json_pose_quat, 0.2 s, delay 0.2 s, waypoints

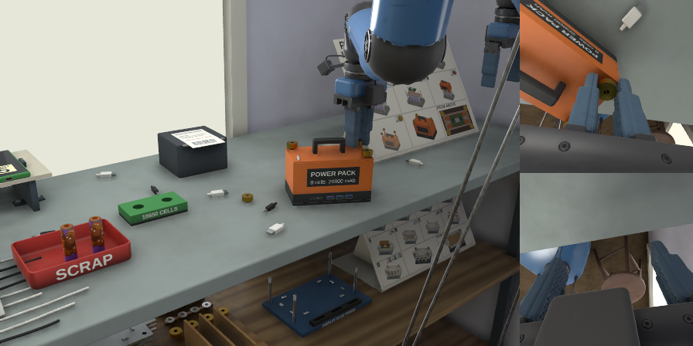R 351 -443 189, 0 0 -100, 0 -100 0, 94. L 414 -53 104, 0 1 -100, -3 -100 -1, 21. Base. Camera -272 706 417, 75 -56 -36, -60 -80 0
{"right": {"position": [0.351, -0.443, 0.189], "rotation": [0.000, 1.000, 0.000, 0.000], "gripper": 0.094}, "left": {"position": [0.414, -0.053, 0.104], "rotation": [0.005, -1.000, 0.016, 0.001], "gripper": 0.021}, "base": [0.000, 0.000, 0.000]}

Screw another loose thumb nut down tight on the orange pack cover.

{"right": {"position": [0.351, -0.443, 0.188]}, "left": {"position": [0.413, -0.054, 0.103], "rotation": [0.002, -0.975, 0.220, 0.002], "gripper": 0.012}}
